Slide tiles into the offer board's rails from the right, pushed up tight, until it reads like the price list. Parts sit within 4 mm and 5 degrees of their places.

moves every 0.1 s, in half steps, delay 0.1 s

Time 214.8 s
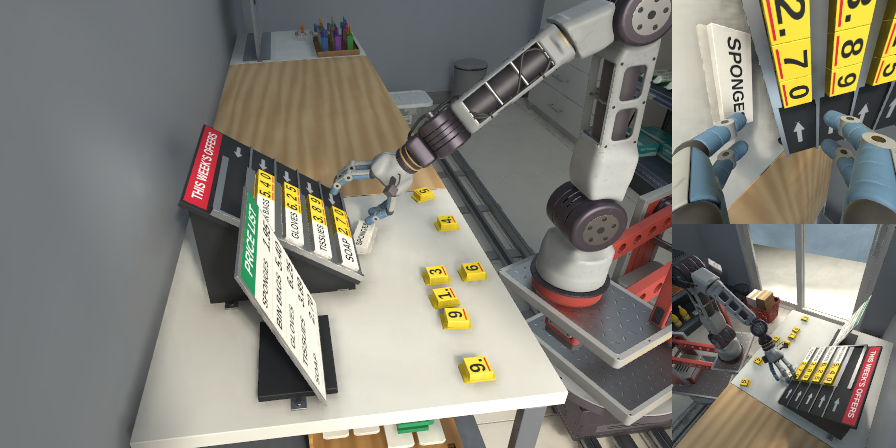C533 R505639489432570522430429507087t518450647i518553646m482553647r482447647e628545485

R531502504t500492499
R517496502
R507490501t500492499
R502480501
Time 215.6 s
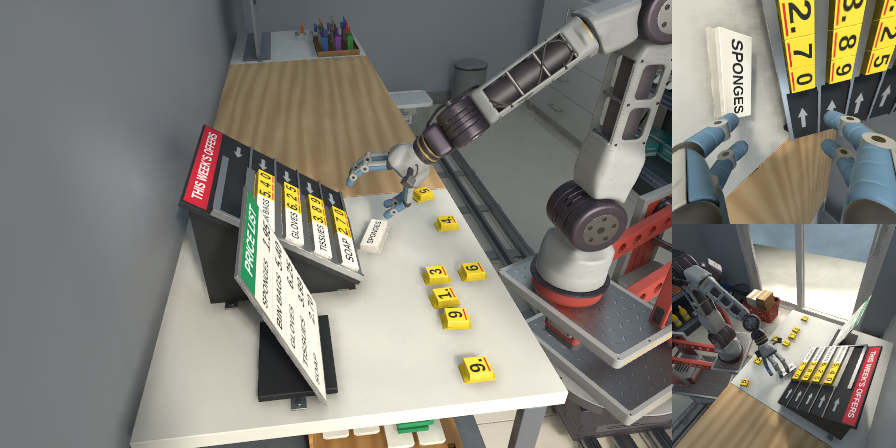C533 R512634490432570522430429507094t519443646i518553646m482553647r482447647e637545486

Rt500502500
R498500499
R490504496
R482510493
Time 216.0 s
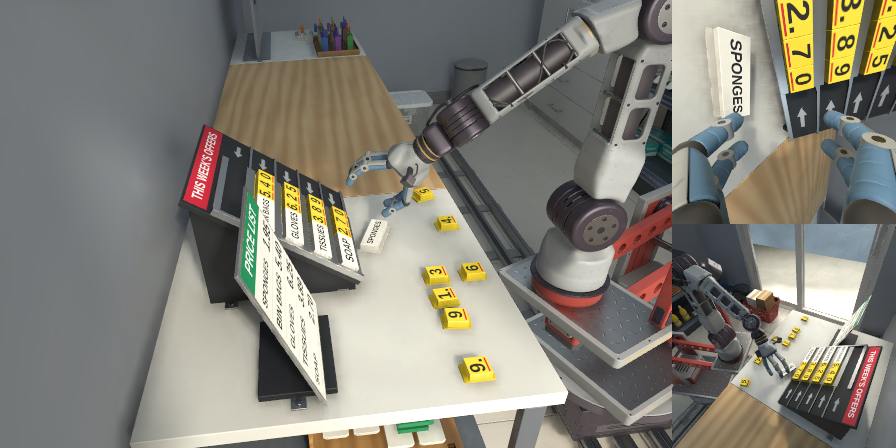C533 R512634490432570522430429507090t519447647i518553646m482553647r482447647e637545486

R480516493
R481518491
R488518495
R494516498
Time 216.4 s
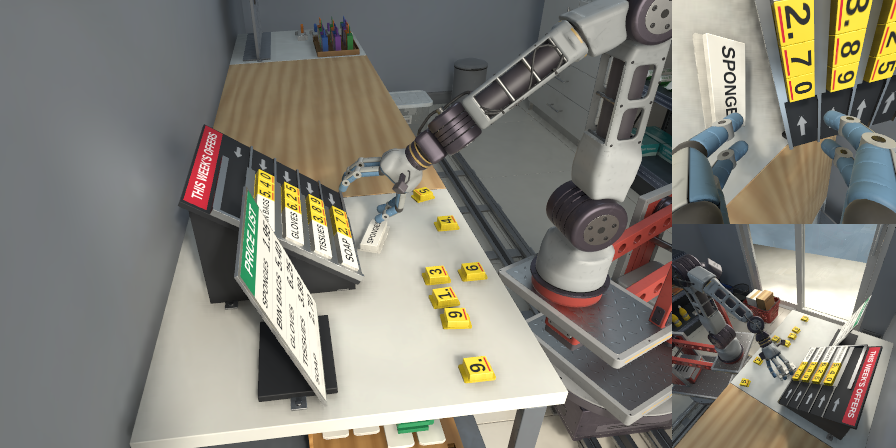C533 R508638488432570522429429507090t519447647i518553646m482553647r482447647e632545486

R500508500
hold
R507502501t500497500
R516502500
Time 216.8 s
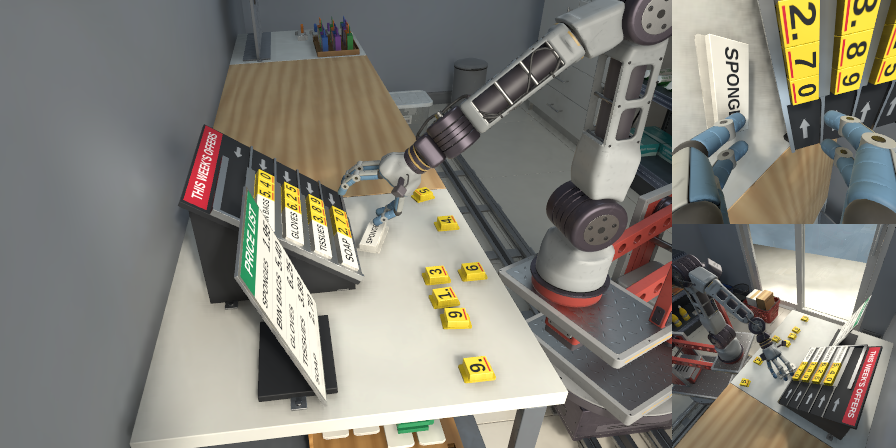C533 R508639488432570522429429507087t518450647i518553646m482553647r482447647e630545485

R524500503t500496500
R529500504t500495500
R524502503t500494500
R517502502
